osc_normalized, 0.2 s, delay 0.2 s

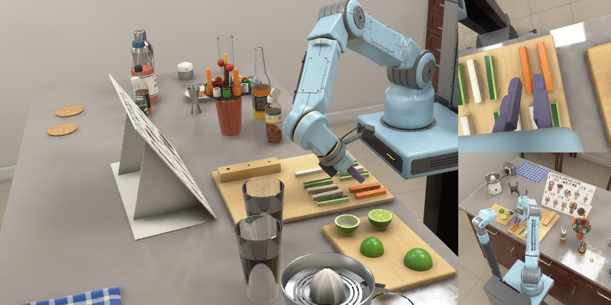R 412 401 64, -65 2 -76, 3 100 0, 17. Base. Camera 930 1490 714, -18 -89 -43, -97 23 -8

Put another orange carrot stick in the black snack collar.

[0.022, -0.025, -0.104, 0.001, 0.001, -0.013, 0.52, 0.000, 0.000, 0.000]
